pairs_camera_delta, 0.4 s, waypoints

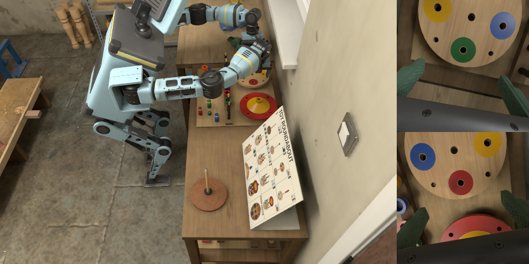R 298 -294 1580, 5 45 89, 100 -5 -3, 110. L 295 -437 1698, 5 77 63, -100 4 4, 110. Base. Camera 1190, -6 -62 -78

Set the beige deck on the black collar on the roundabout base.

R: position x=+6 y=+57 z=+69 rotation rx=+0.0 ry=+0.3 rz=-0.1 | L: position x=+5 y=+53 z=+69 rotation rx=+0.0 ry=+0.2 rz=-0.2
